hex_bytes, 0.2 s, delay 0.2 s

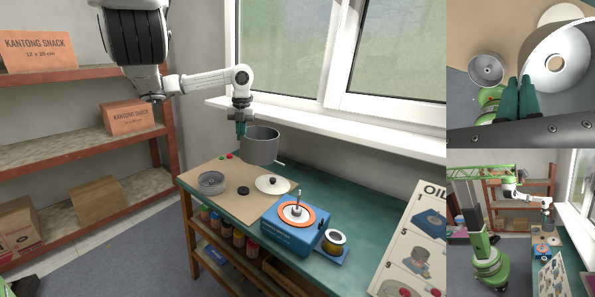R 62 317 761, 1 100 2, 97 0 -25, 7. Base. Camera 562, -1 43 90, 100 2 0

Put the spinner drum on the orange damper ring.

65A9BB7697ED7FD83DFF7800800800
